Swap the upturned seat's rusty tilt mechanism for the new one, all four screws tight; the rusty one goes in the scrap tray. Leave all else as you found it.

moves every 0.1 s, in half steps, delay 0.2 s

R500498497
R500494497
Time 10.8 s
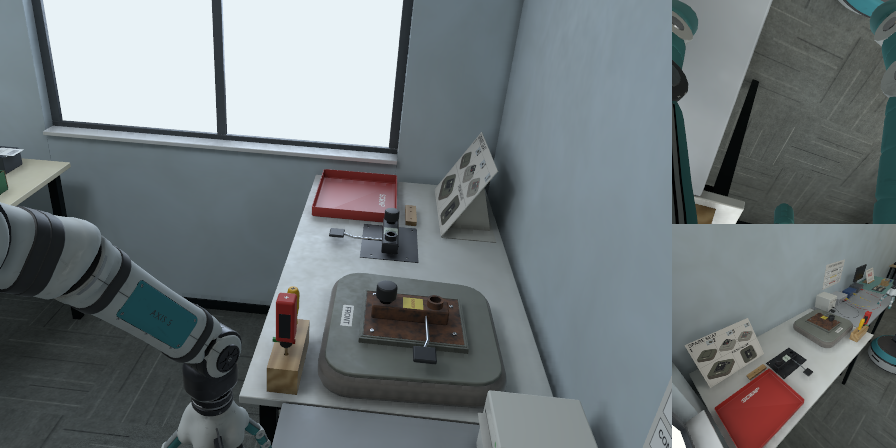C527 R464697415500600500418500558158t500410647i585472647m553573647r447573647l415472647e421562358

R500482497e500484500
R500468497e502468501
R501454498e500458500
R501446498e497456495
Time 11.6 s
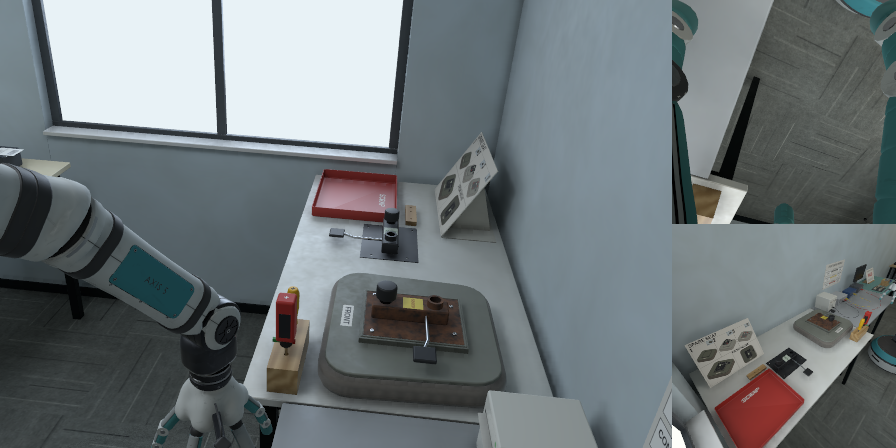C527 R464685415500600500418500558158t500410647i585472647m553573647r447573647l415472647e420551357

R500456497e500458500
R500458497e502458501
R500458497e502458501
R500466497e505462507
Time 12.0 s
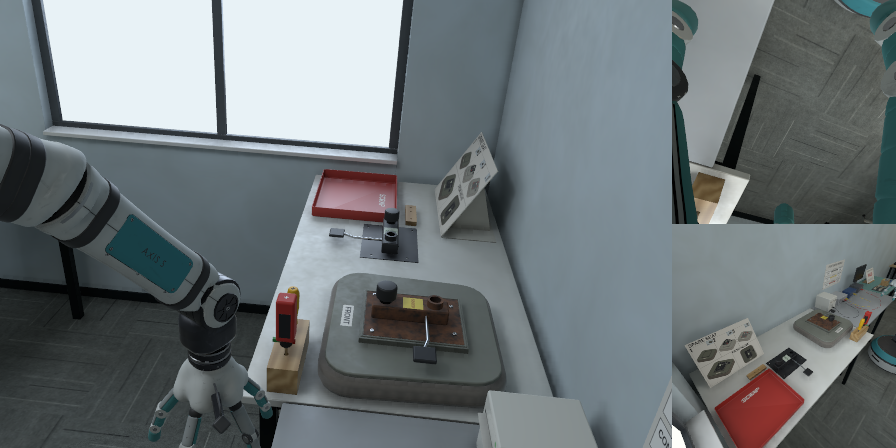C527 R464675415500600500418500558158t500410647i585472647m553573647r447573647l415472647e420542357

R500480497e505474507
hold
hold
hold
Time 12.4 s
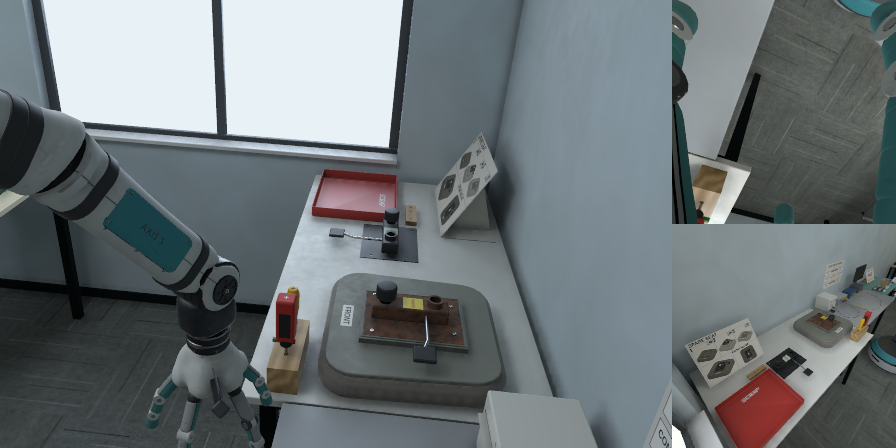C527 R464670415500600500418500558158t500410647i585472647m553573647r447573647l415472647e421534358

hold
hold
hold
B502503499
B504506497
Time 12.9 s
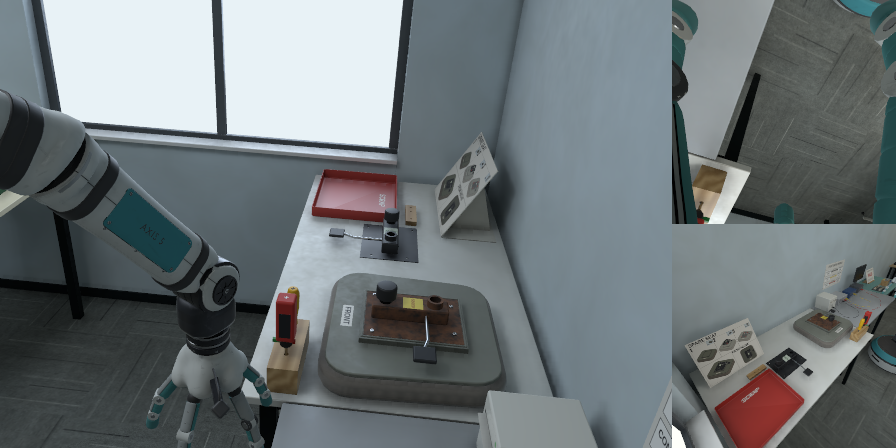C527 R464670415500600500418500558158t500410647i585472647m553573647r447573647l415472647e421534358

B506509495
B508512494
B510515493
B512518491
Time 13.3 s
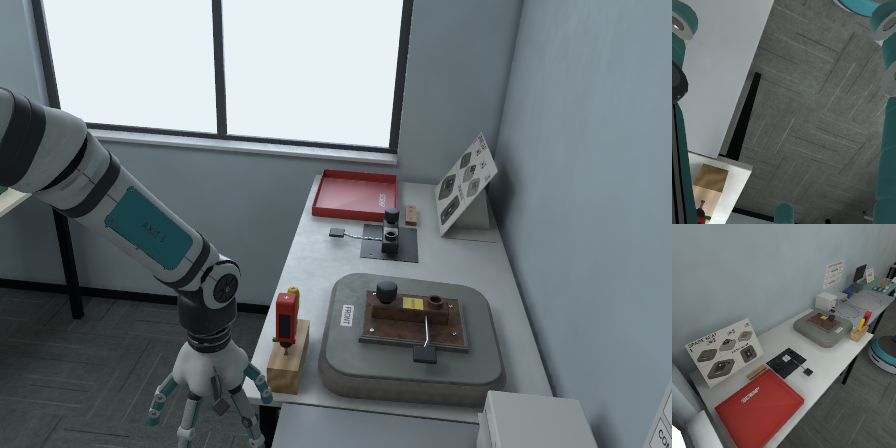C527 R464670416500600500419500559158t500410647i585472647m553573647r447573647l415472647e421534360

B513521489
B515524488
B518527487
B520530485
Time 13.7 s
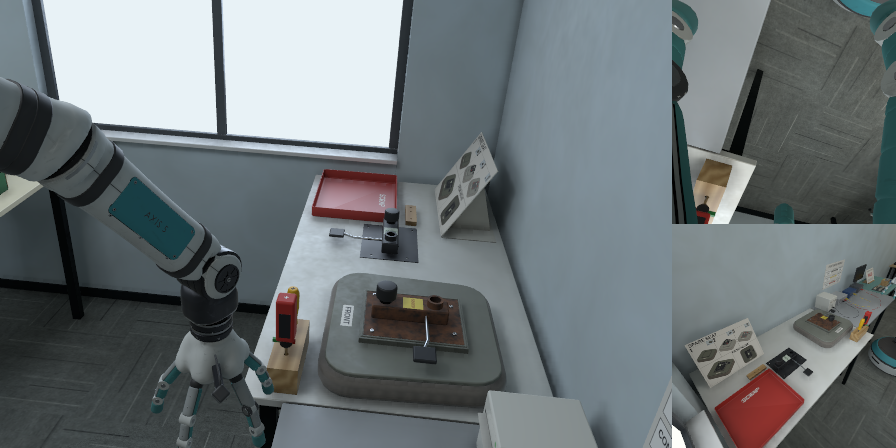C527 R464670423500600500421500561158t500410647i585472647m553573647r447573647l415472647e419534367

B521532483
B523535482
B525537482
B526540480
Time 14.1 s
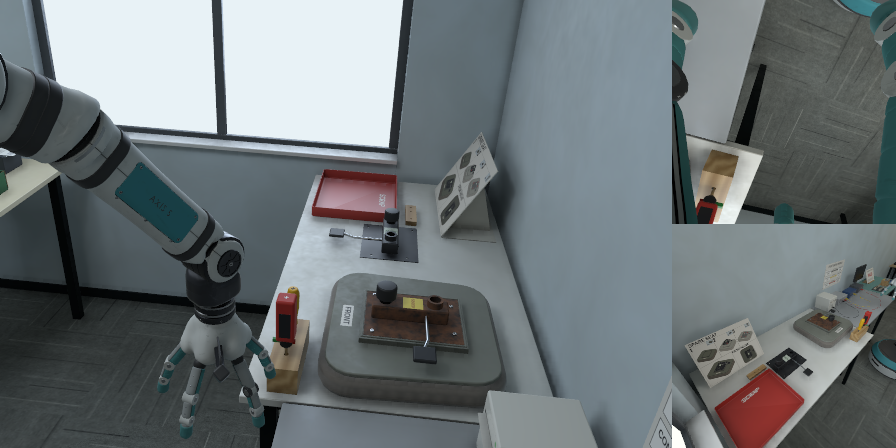C527 R463670433500600500423500564158t500410647i585472647m553573647r447573647l415472647e416534380

B528542479
B530544477
B531546476
B532549475
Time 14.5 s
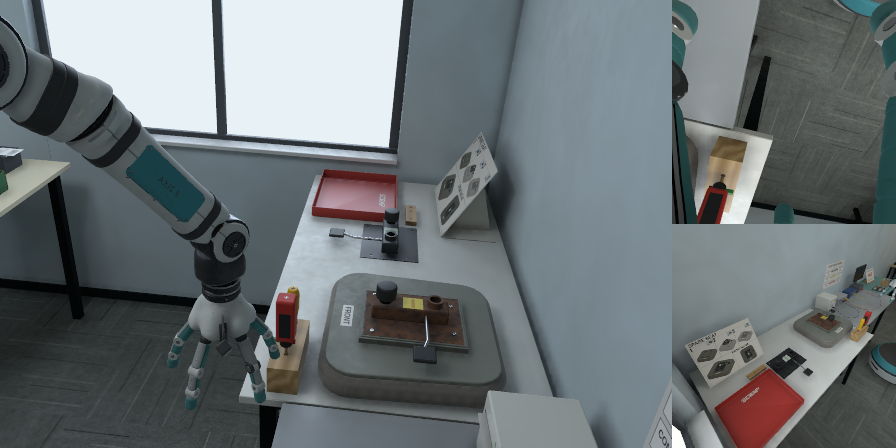C527 R463670447500600500427500569158t500410647i585472647m553573647r447573647l415472647e413534397

B534551475
B536553474
B537554473
B537556472
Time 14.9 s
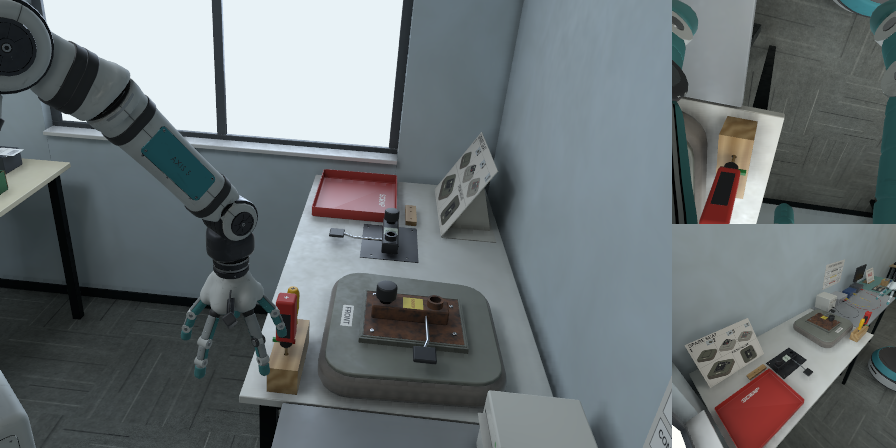C527 R464670465500600500432500574158t500410647i585472647m553573647r447573647l415472647e410534418

B538557471
B540558470
B541559469
B541561469
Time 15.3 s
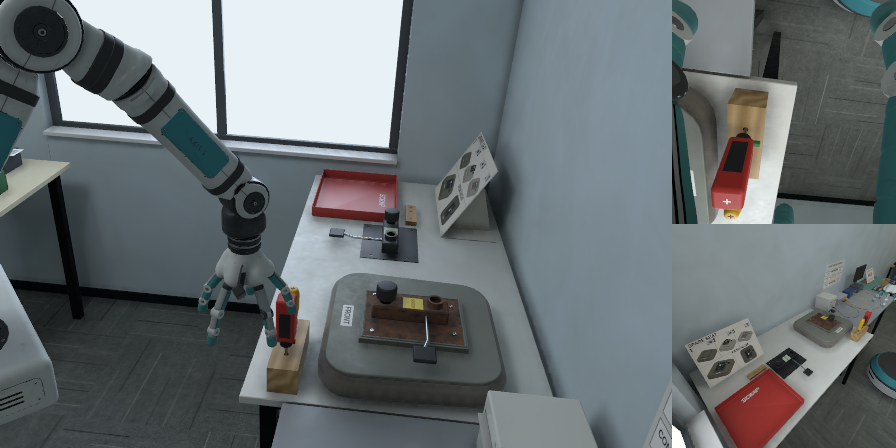C527 R467670485500600500439500579158t500410647i585472647m553573647r447573647l415472647e410534443

B542562469
B543562468
B543563468
B543564468
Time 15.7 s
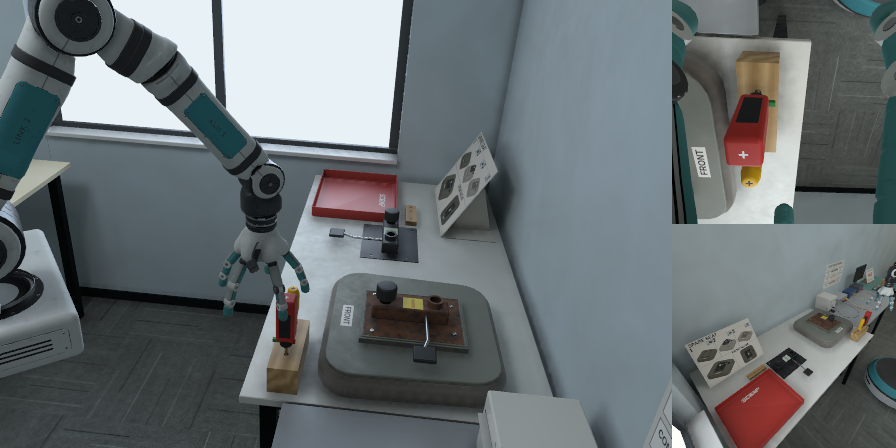C527 R472670506500600500446500584158t500410647i585472647m553573647r447573647l415472647e411534470

B543564467
B544564467
B544564468
B544564468
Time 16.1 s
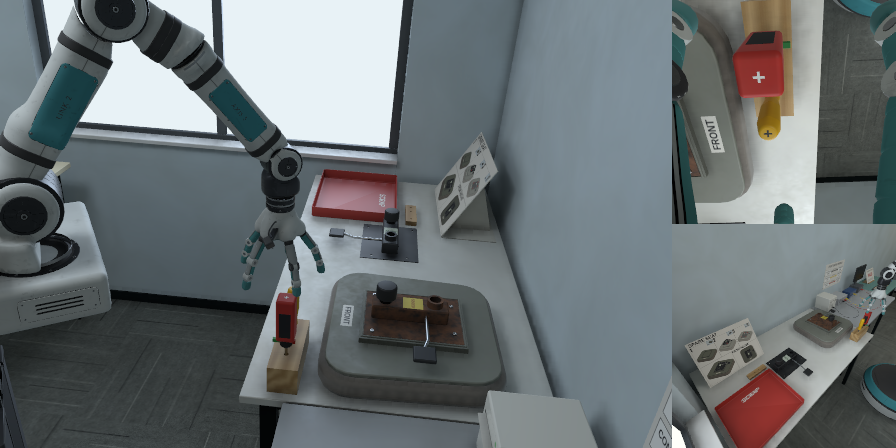C527 R480670528500600500455500589158t500410647i585472647m553573647r447573647l415472647e416534498

B543564467
B543564467
B543563468
B543562468
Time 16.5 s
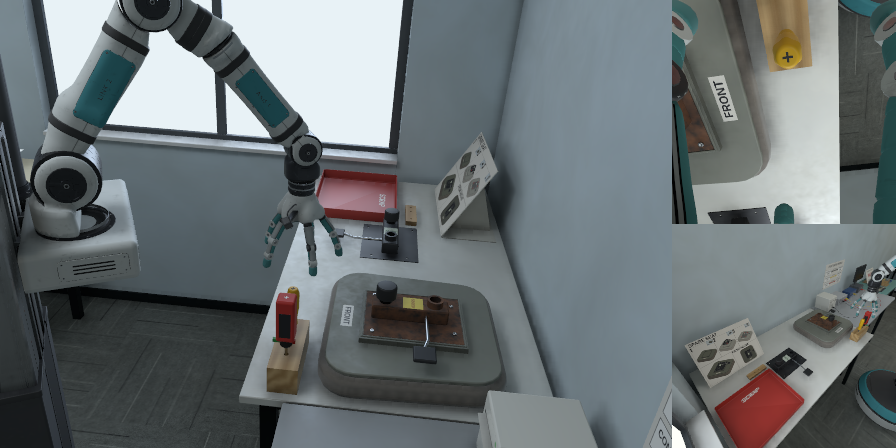C527 R490670549500600500464500593158t500410647i585472647m553573647r447573647l415472647e423534525

B542561469
B541561469
B540560470
B540559470
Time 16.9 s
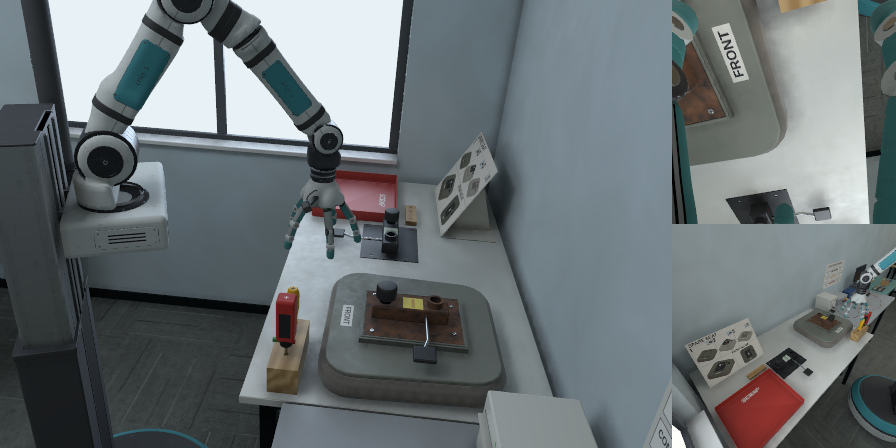C527 R502670569500600500473500596158t500410647i585472647m553573647r447573647l415472647e432534552

B539557471
B538555472
B536554473
B535553473
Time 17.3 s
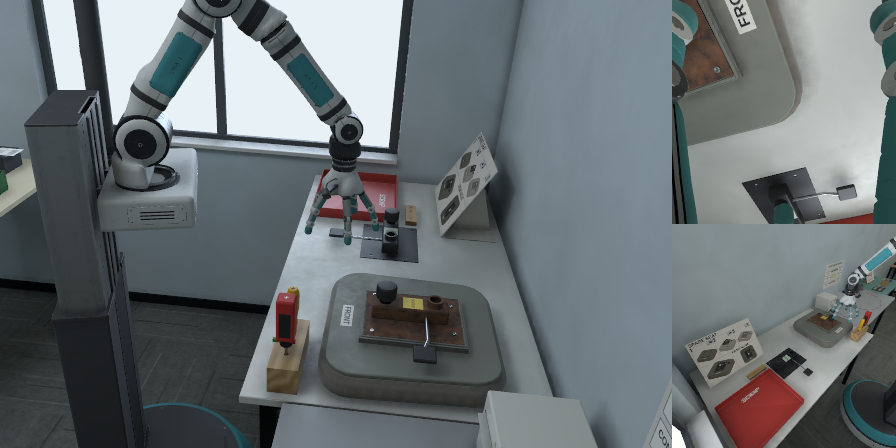C527 R514670587500600500481500598158t500410647i585472647m553573647r447573647l415472647e444534575

B534551474
B533548475
B531546476
B530545478
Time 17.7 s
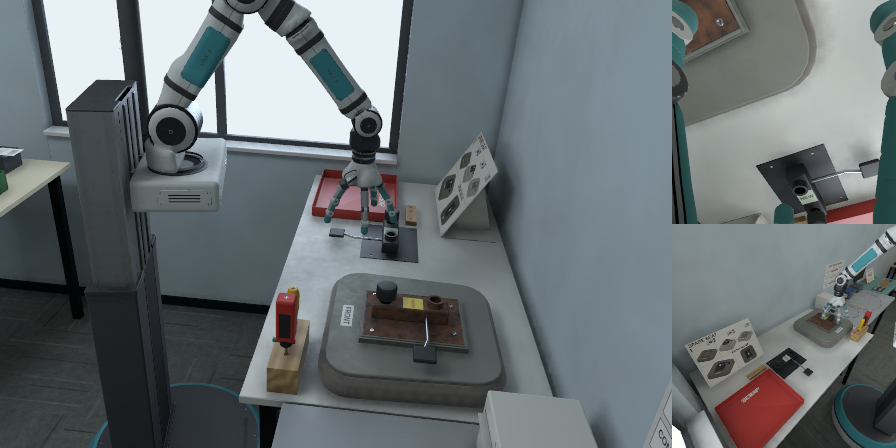C527 R526670601500600500489500599158t500410647i585472647m553573647r447573647l415472647e455534595

B528543479
B526540480
B525537481
B523535482
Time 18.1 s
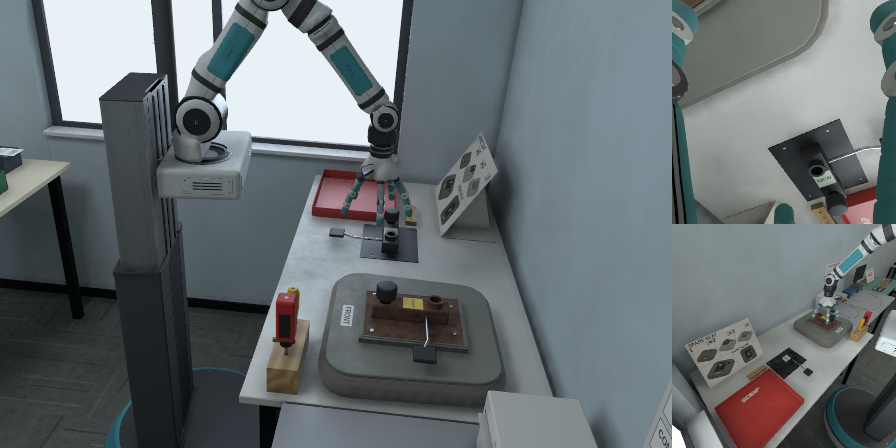C527 R538670613500600500496500600158t500410647i585472647m553573647r447573647l415472647e467534612

B521532484
B520529485
B518527486
B516524488
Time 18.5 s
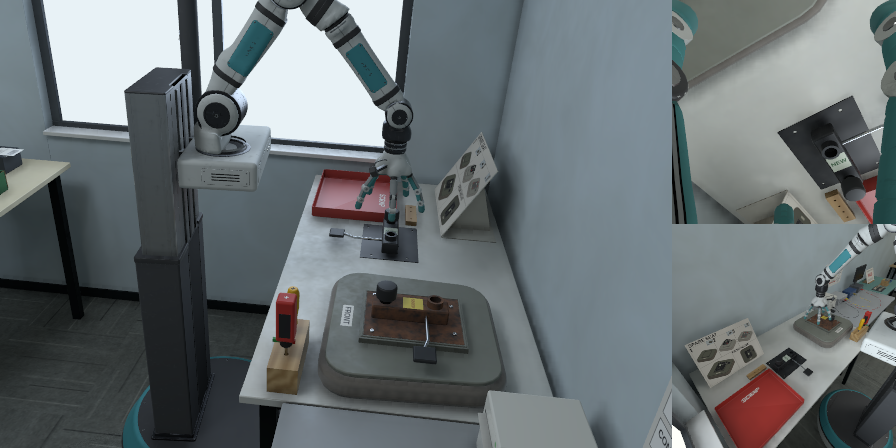C527 R547670621500600500502500600158t500410647i585472647m553573647r447573647l415472647e476534624

B513521490
B512518491
B510516492
B508512494
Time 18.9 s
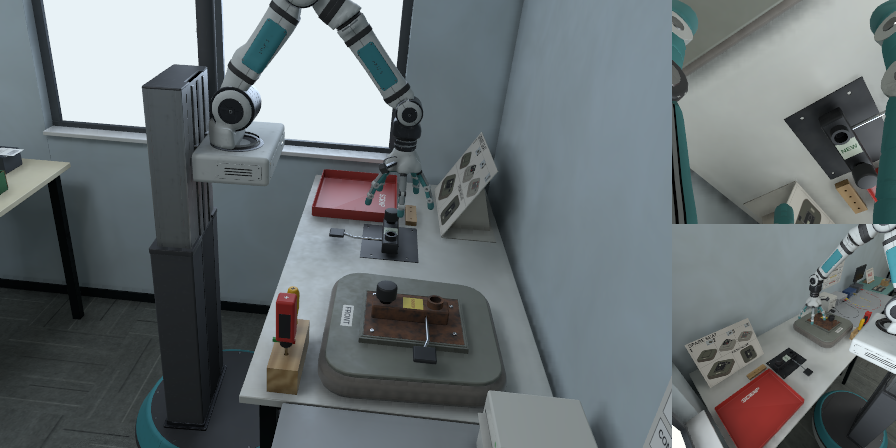C527 R554670627500600500505500600158t500410647i585472647m553573647r447573647l415472647e483534632

B506509495
B504506497
hold
hold
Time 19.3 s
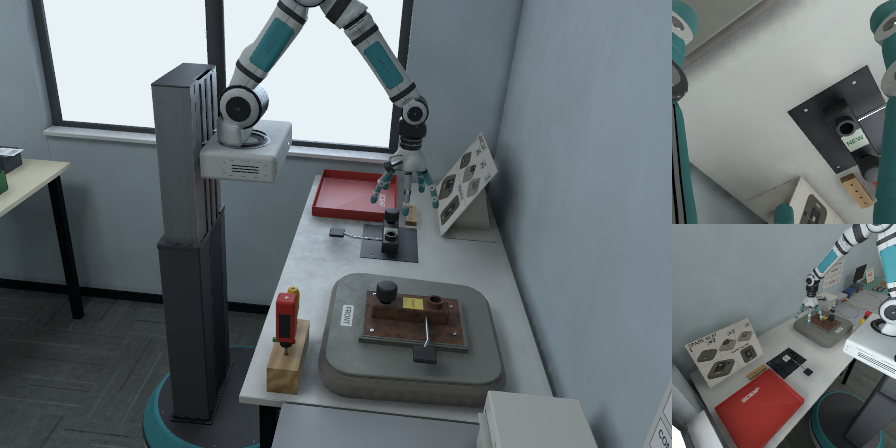C527 R558670630500600500507500600158t500410647i585472647m553573647r447573647l415472647e487534637

hold
hold
hold
R484500476t500502500i498501500m499498500r501498500l502501500
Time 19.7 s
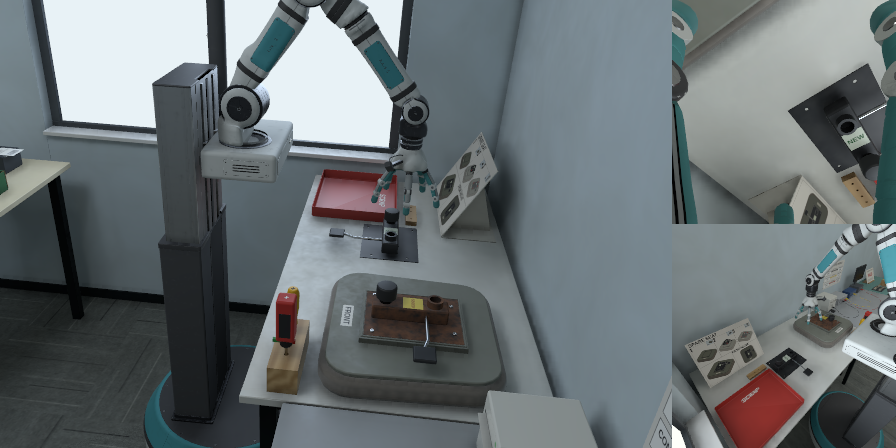C527 R558670630500600500507500600158t500410647i585472647m553573647r447573647l415472647e487534637

R466500450t500506500i494502500m497495500r503495500l506502500
R448500425t500509500i492503500m495493500r505493500l508503500
R437502410t500510500i491503500m494492500r506492500l509503500
R433502403t500509500i490503500m494492500r506492500l510503500
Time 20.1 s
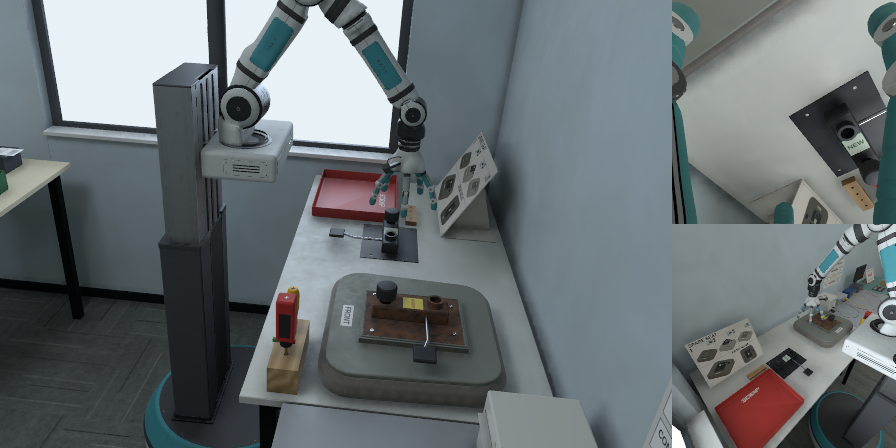C527 R555670625500600500507500600158t500413647i583473647m551570647r449570647l417473647e486533635

R434502405t500507500i490503500m494492500r506492500l510503500
R434502405t500505500i490503500m494491500r506491500l510503500
R434502402t500505500i490503500m494491500r507491500l510503500
R434502402499502502500t500506500i490503500m493491500r507491500l510503500
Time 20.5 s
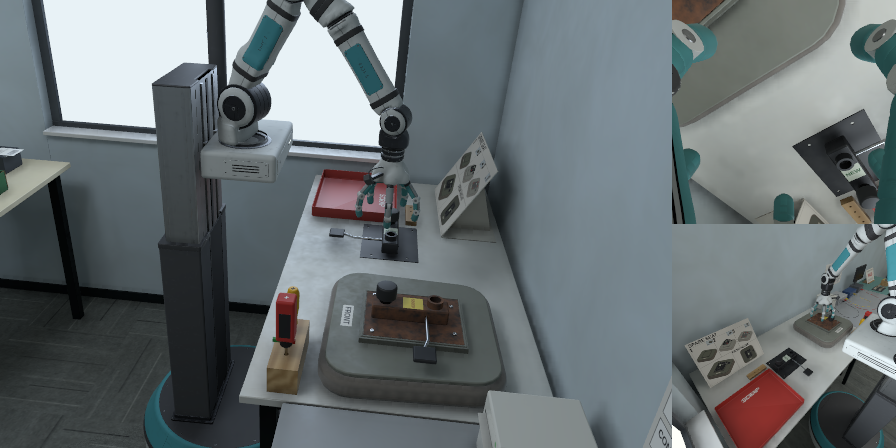C527 R542671605500600501507499600133t500425647i571477647m544560647r456560647l429477647e479531629

R434502402t500507500i490503500m493491500r507491500l510503500
R433504403t500508500i490504500m493491500r506491500l511504500
R434502405t500509500i489504500m493491500r506491500l511504500
R435502403t500509500i489504500m493491500r507491500l511504500
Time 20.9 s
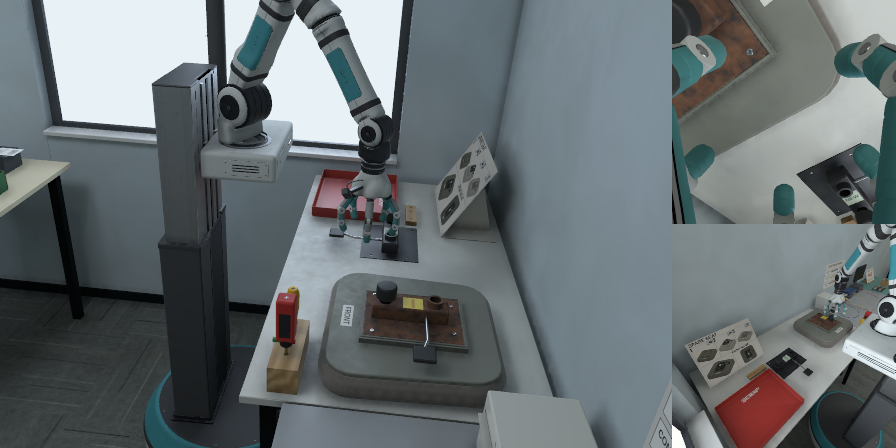C527 R528672585500600501508499600111t500432647i559481647m536549647r464549647l441481647e474531621

R435502403t500509500i489503500m493491500r507491500l511503500
R433504403t500508500i495501500m497496500r503496500l505502500
R435502403498502499500t500509500i495502500m497495500r503496500l505502500
R434502405t500510500i496501500
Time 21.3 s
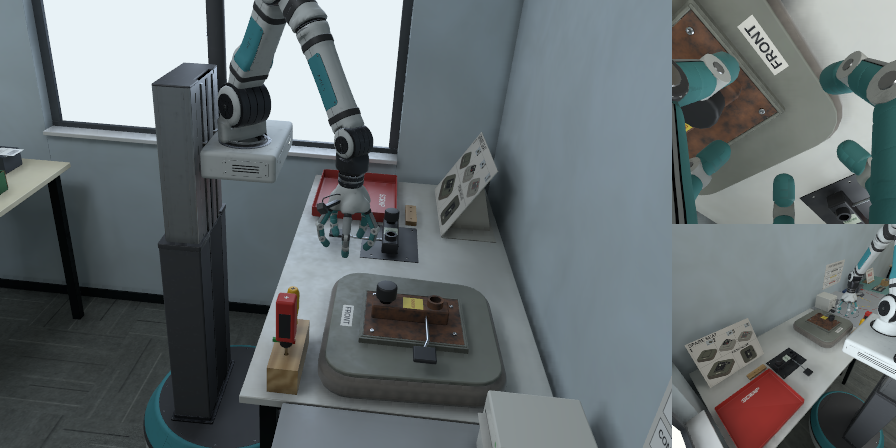C527 R515672564500600501508499600086t500443647i546485647m528539647r472539647l454485647e470532613

R434502405t500503499i494502499m497495499r504495499l506502499
R434504405t500514496i480507493m488483493r513483493l520506493
R435502403t500503500i500500499m500500499r500499500l501500500
R436502406t500506499i495502499m497496499r503496499l505501499
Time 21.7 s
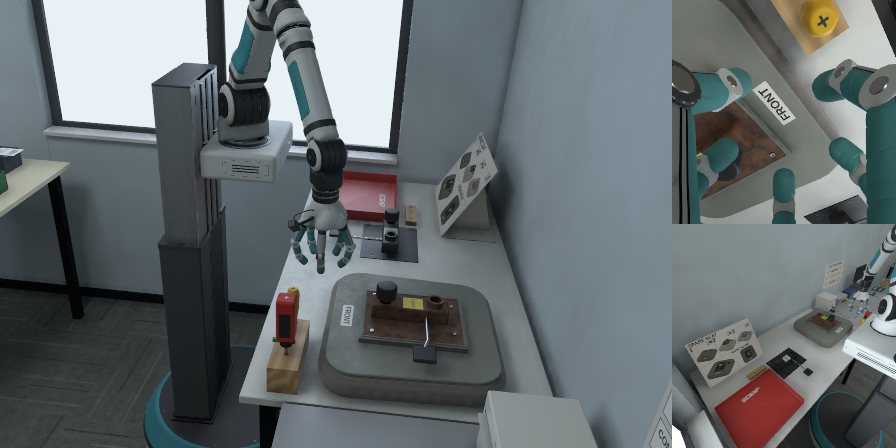C527 R501673544501600501509499600072t500453647i541487647m525534647r475535647l459487647e466535603

R437502410t500497502i510497503m506509503r494508503l490497503
R449502428i506498502
R463500448t500498501
R481498473
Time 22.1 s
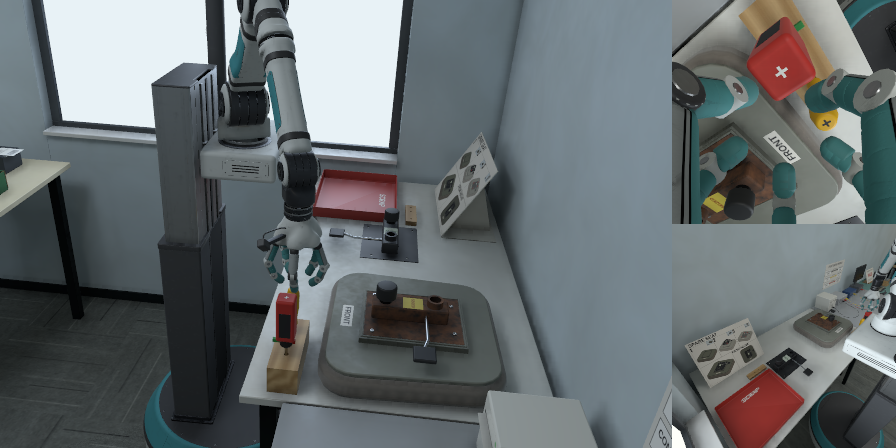C527 R487674523501600501509499600059t500459646i534489645m521529645r479529645l466489645e462541592

R494498492499500502500
hold
hold
hold
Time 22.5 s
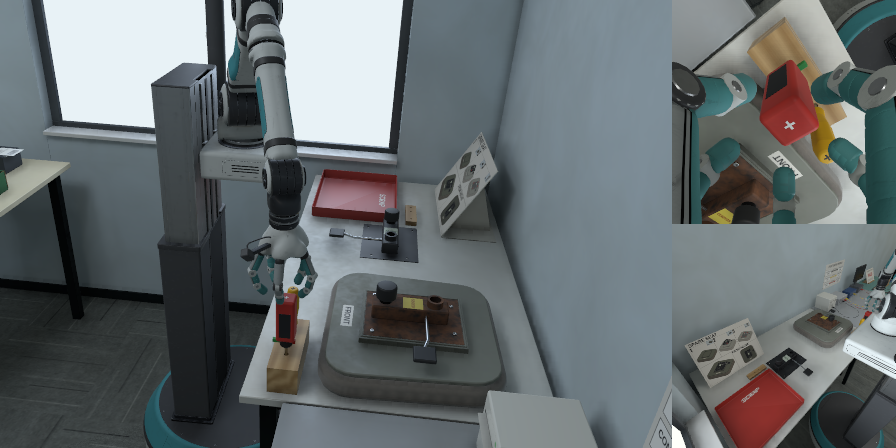C527 R482674515501600501509499600068t500457647i540487647m525534646r476534647l460487647e460543588

hold
R499498504
R500496506
hold
hold
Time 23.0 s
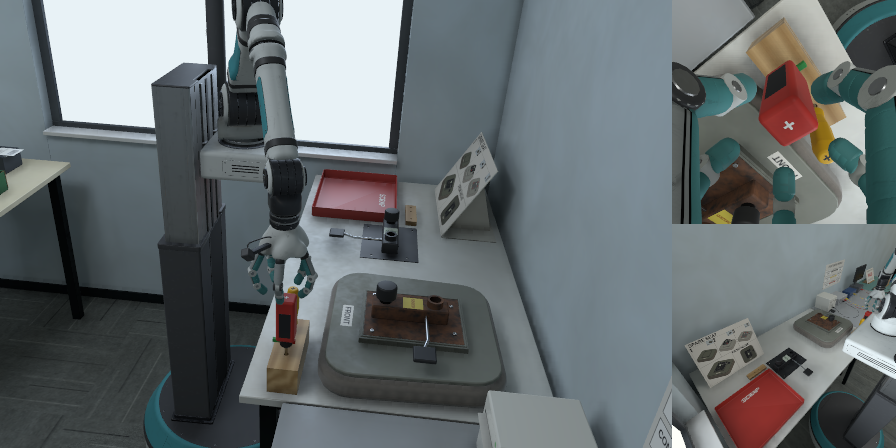C527 R482674516500600501509499600068t500457647i540487647m525534646r475534647l460487647e460543588

hold
R504520514
R509544523
R509566521
R505578510497502500500
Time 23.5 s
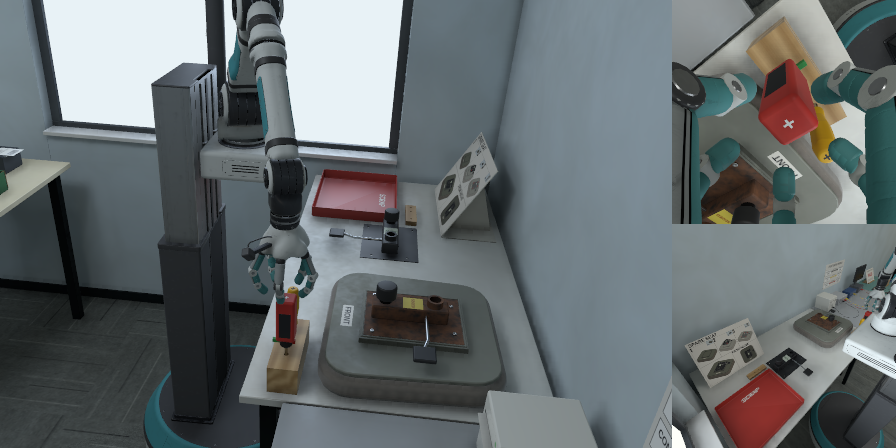C527 R483676517500600501509499600068t500457647i540487647m525534646r475534647l460487647e461543588

R500586506
R499584504500500500500
R499572502
R499556502
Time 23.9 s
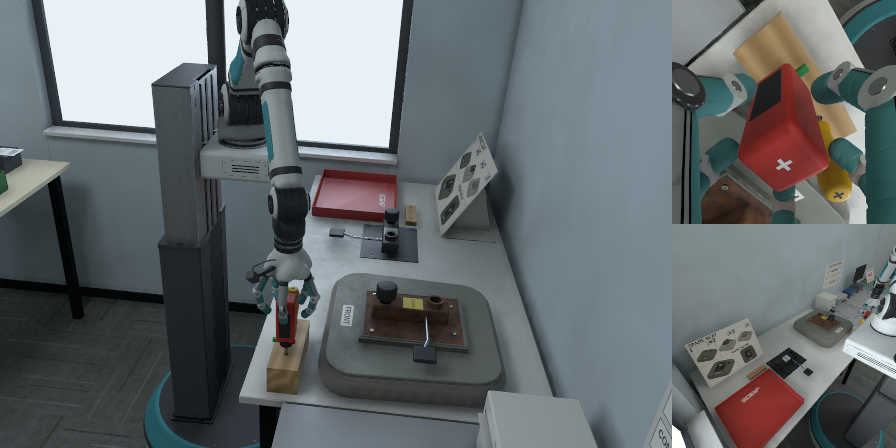C527 R484692519500600500510500599068t500457647i540487647m525534646r475534647l460487647e464550581

R499530502
hold
R499498502
hold
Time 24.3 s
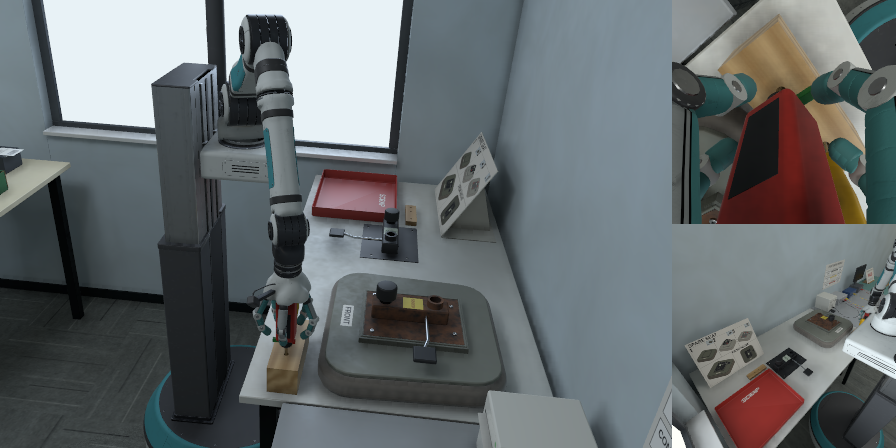C527 R484705519500600501510499600068t500457647i540487647m525534646r475534647l460487647e466558574

Rt500502500i498500500m499499500r501498500l502500500
Rt500505500i495501500m497496500r503496500l505501500
Rt500505500r503496500
Rt500505500i495502500m497496500r503496500l505502500
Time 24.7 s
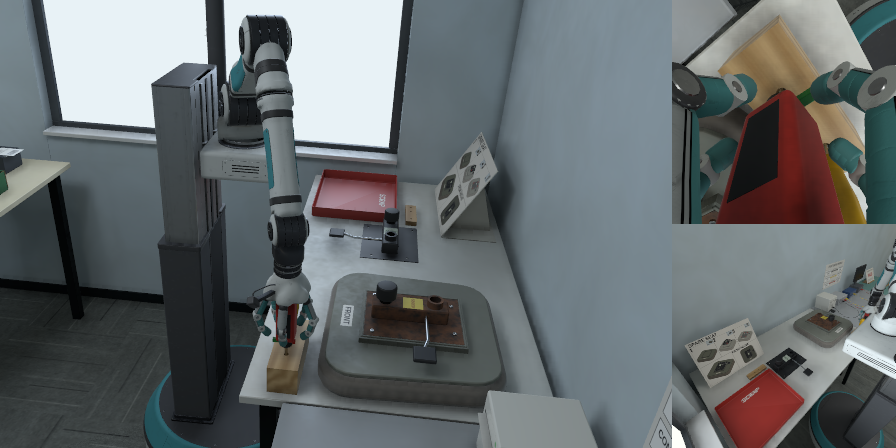C527 R484705519500600500510500600067t500458647i539487647m525534646r476533647l460487647e466558574

Rt500505500i495502500m497496500r503496500l505502500
Rt500505500i495502500m497496500r503496500l505502500
Rt500505500i495502500m497496500r503496500l505502500
Rt500505500i495502500m497496500r503496500l505502500
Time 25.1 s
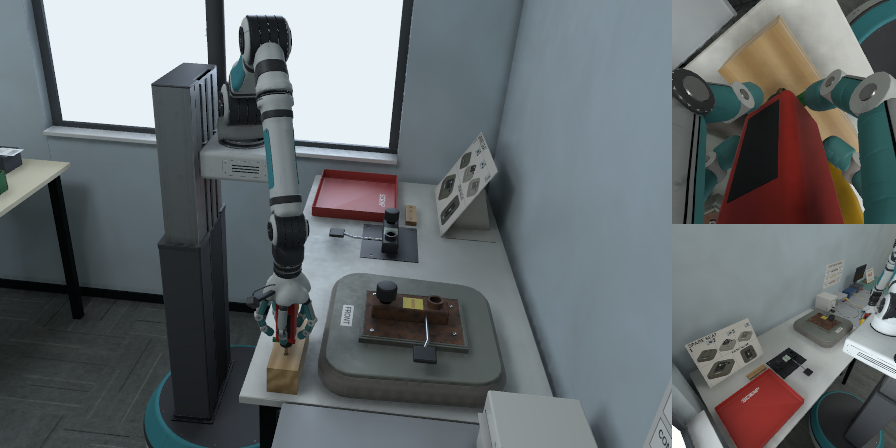C527 R484705519500600500510500600054t500465647i533489647m521529647r480528647l467489647e466558574

Rt500505500i495502500m497496500r503496500l505502500
Rt500501500i495502500m497496500r503495500l505502500
Ri499500500m500499500r500500499l505501500
Rt500508497i491503496m495493496r506492496l509502496
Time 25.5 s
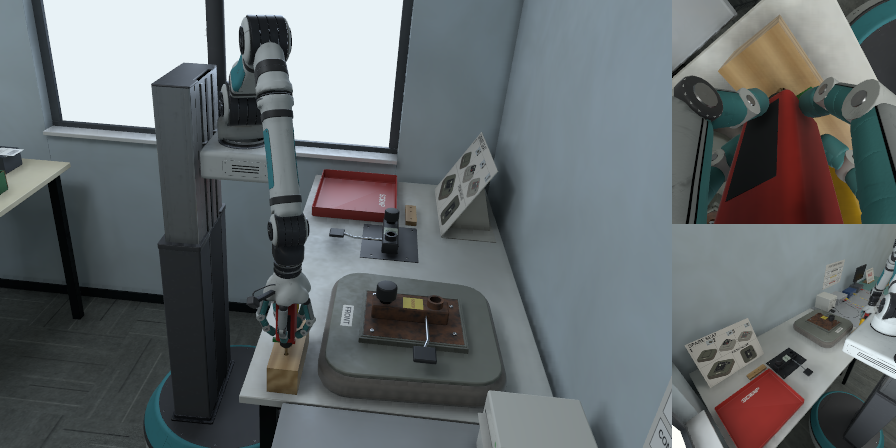C527 R484705519500600500510500600045t500470647i528491647m518525647r482525647l472491647e466558574

Rt500521490i475508486m485479487r516478486l524508486
Rt500531482i462512473m477468474r524467474l537512473
R500494503t500533480i459513469m476466471r524465470l540512469
R500472503t500532480l539511470
R499450502m479467472r522466471
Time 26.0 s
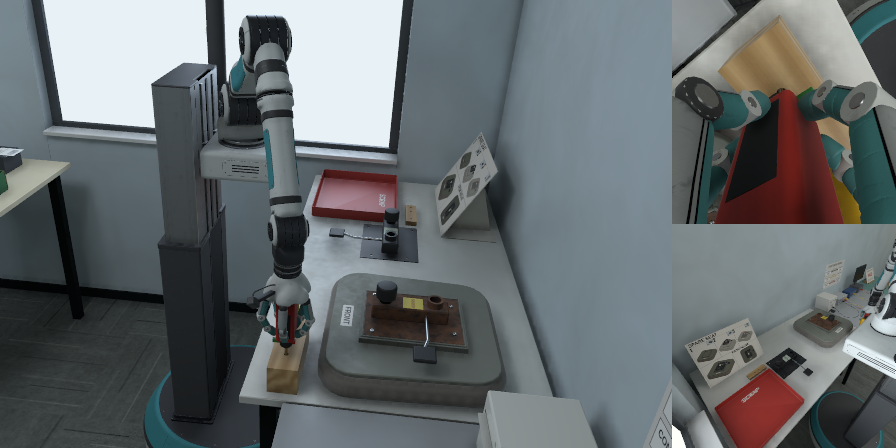C527 R484705519500600500510500600040t500471646i526492646m515523646r485523646l474493646e466558574

R499434502i460511470m480467473
R499428502
R500424503
R503428505
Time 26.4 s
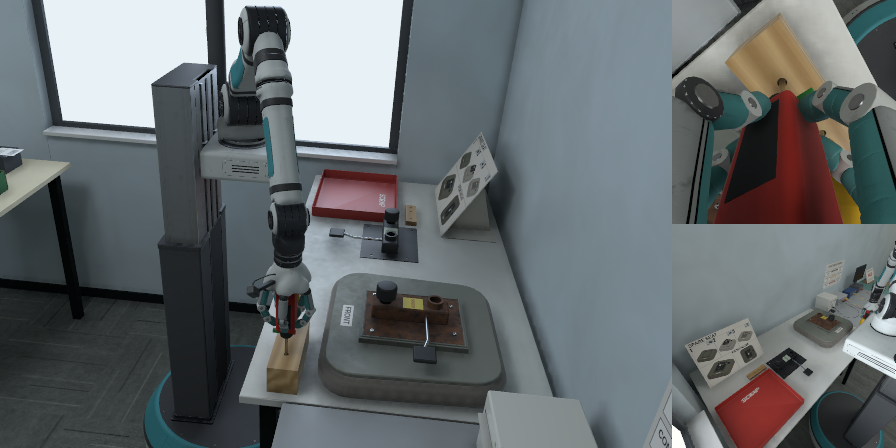C527 R484697519500600500510500600039t500472646i526493646m514523645r485523646l475493646e465553578

R516432521m480466473r521465472
R533436538500500500500
R553450558
R565466571
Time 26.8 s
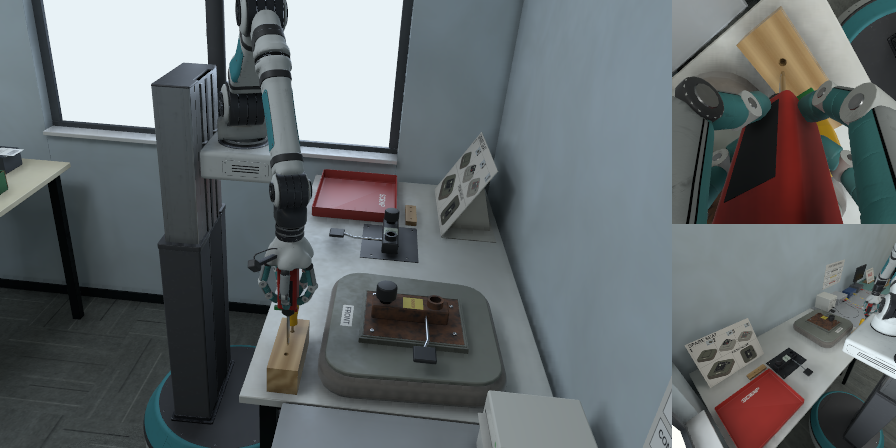C527 R485682521500600500510500600039t500472646i526493646m515523645r485523646l475493646e463544587

R572478579
R572486579
R570494581
R570498581i460510469m481466473r520465471l539510470
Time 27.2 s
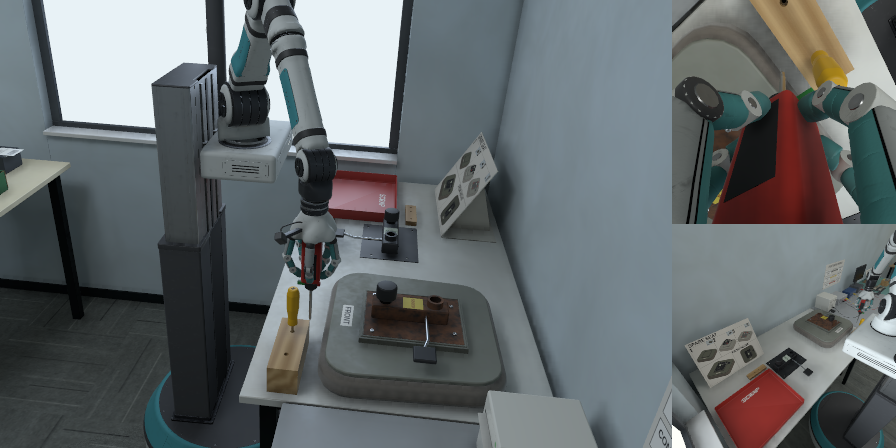C527 R498674535500600500510500600039t500472646i526493646m515523645r485523646l475493646e466538598

R570500581
R572502579
R572508579m482466473r519465472
R570510578498500499500
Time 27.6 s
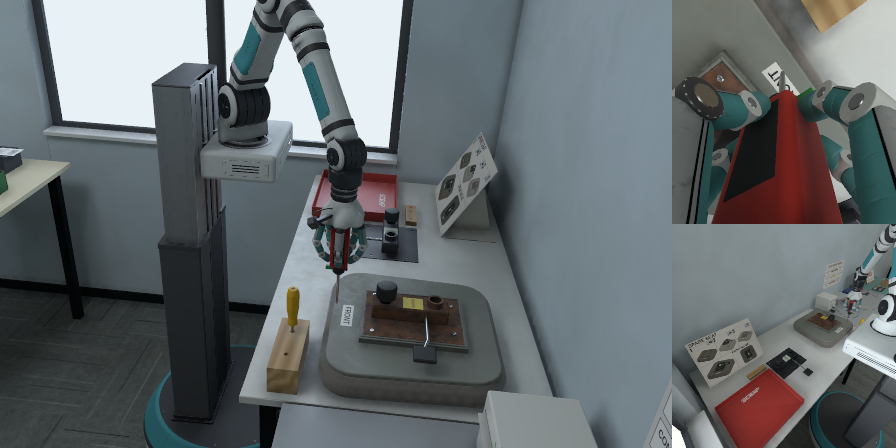C527 R514674552499600500510500600039t500472646i526492646m515523645r485522646l475492646e472535606

R569514577
R564516573
R550520558
R533518538m483466474r519465473
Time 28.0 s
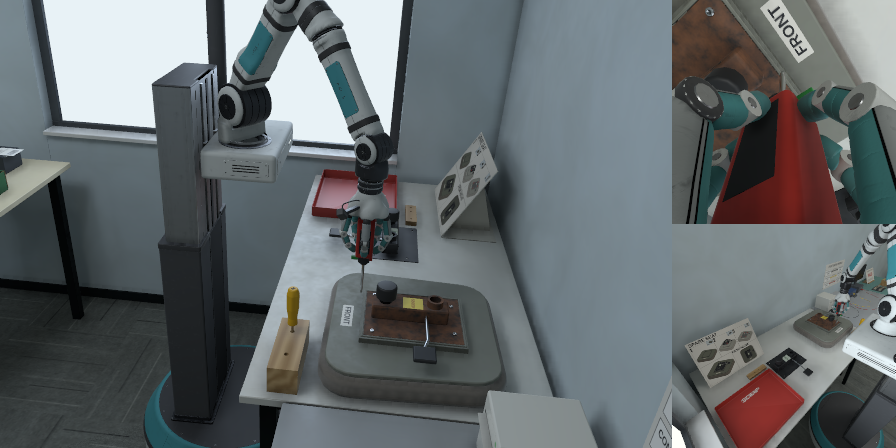C527 R530677569499600499510502600039t500471646i526492646m515522645r485522646l475492646e480536612

R516510519
hold
hold
hold
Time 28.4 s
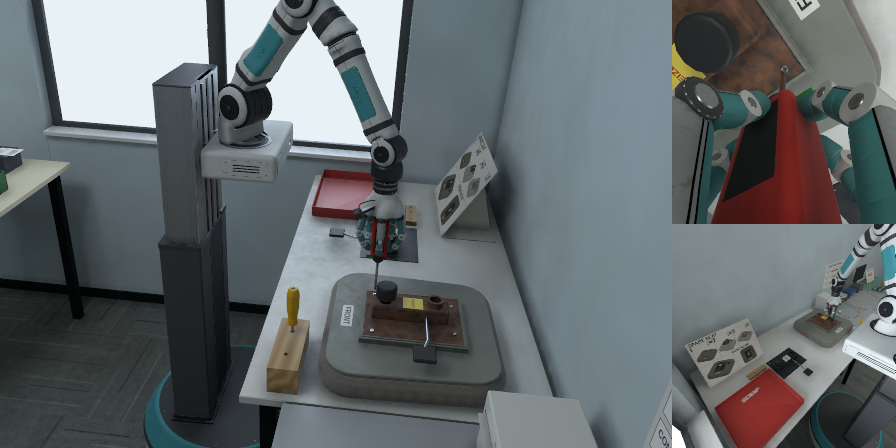C527 R538681578500600499510501600039t500471646i526492646m515522645r485522646l475492646e485538614

hold
hold
R497496497i459510469m484466475r518465474l540511470
hold
hold
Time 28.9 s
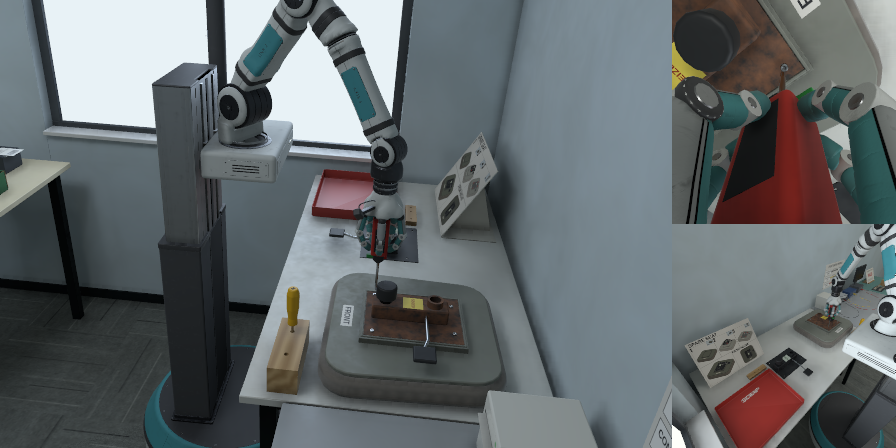C527 R538681578500600499510501600039t500471646i526492646m515522645r485522646l475492646e485538614

hold
R497508503
R498518506500500503500
R498520506
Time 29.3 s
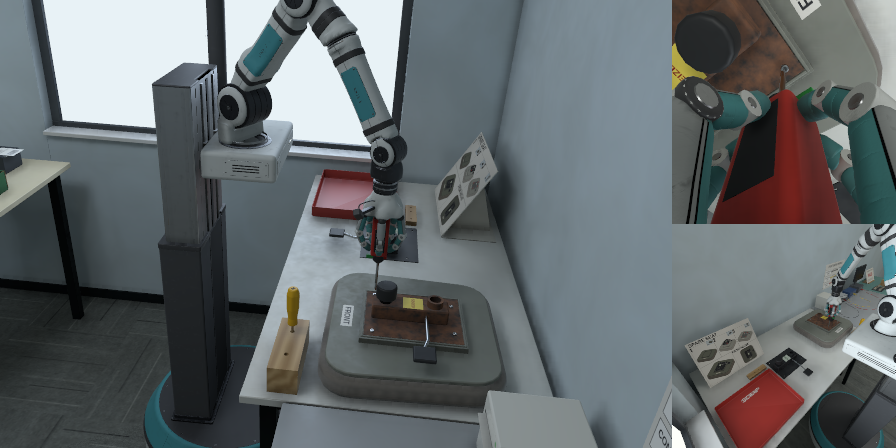C527 R538681577500600499510501600039t500471646i526492646m515522645r485522646l475492646e485538614

R499516502m484466475r517465474l540511469
R496514502
R496514502
hold
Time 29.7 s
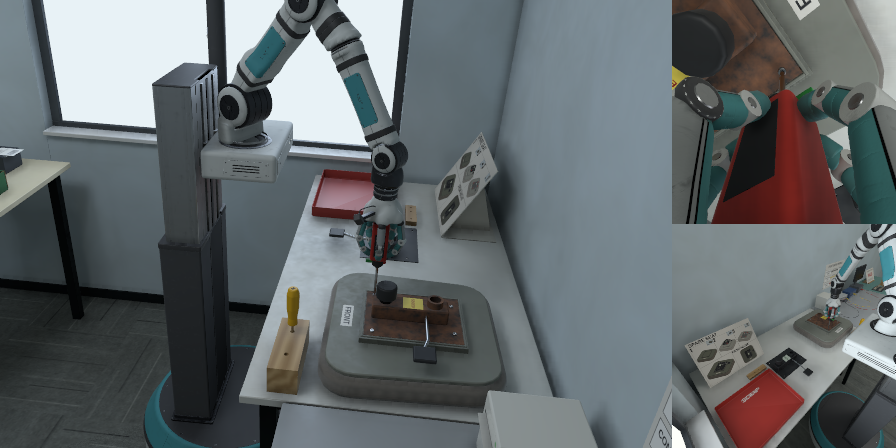C527 R538685578499600499510501600039t500471646i526492646m515522645r485522646l475492646e488540612

R497514500i460512470m478467472r523467471l539512471
hold
hold
R496514502
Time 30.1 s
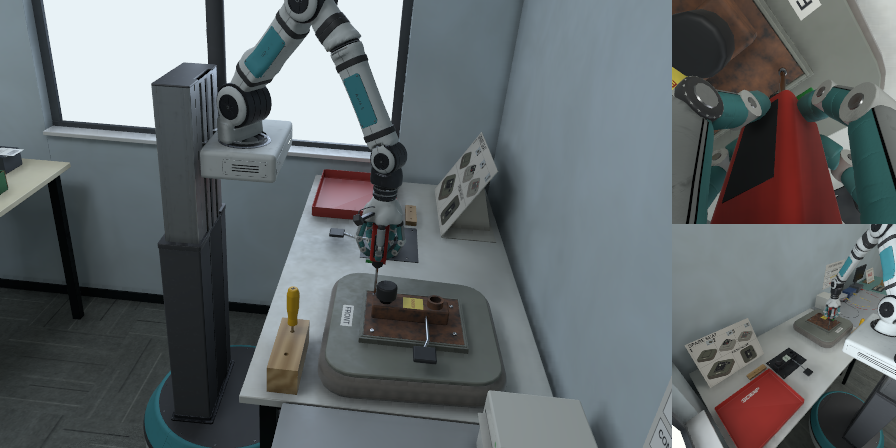C527 R538685578499600499510501600039t500471646i526492646m515522645r485522645l475492646e488540612

hold
R496514502
hold
R496514502
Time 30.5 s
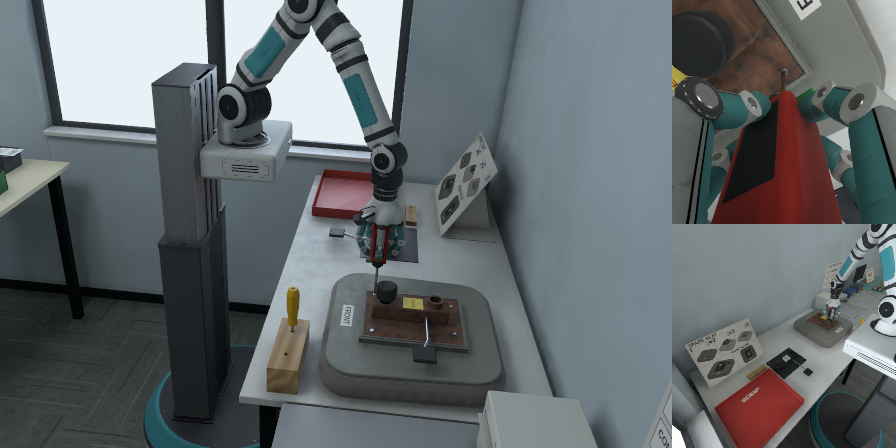C527 R538685578499600499510501599039t500472646i526493646m514523645r486523645l475493646e488540612

R496514502
hold
R496514502
hold
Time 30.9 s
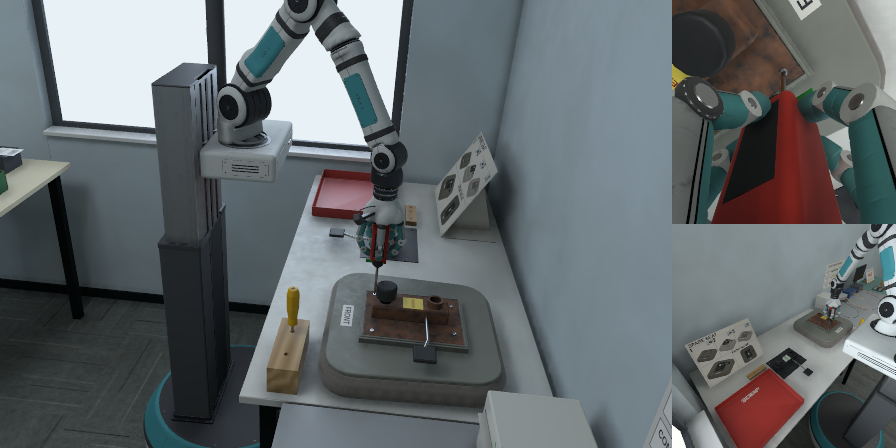C527 R538685578499600499510501599039t500472646i526493646m514523645r486523645l475493646e488540612

R496514502
hold
hold
R496514502
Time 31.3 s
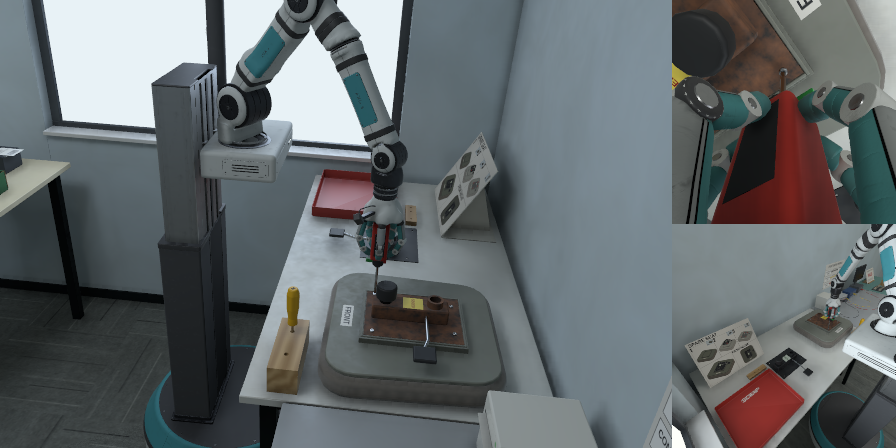C527 R538684578499600499510501599039t500472646i526493646m514523645r486523645l475493646e488540612

hold
R496514502
hold
hold
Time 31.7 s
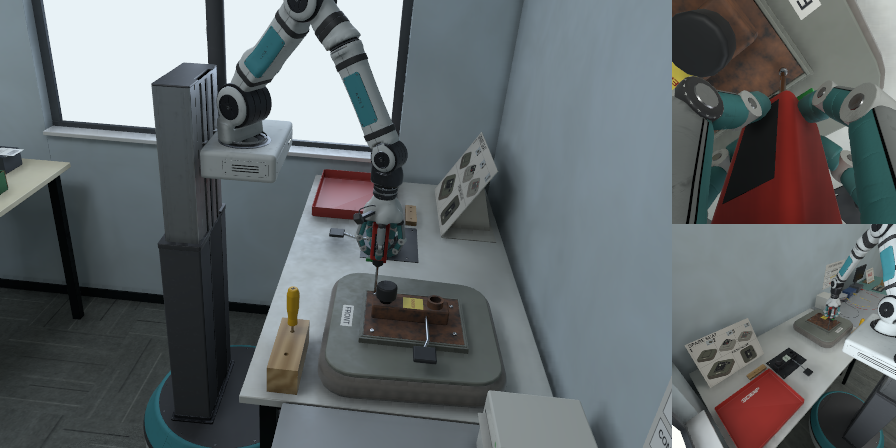C527 R538684578499600499510501599039t500472646i526493646m514523645r486523645l475493646e488540613

hold
R496514502
hold
hold
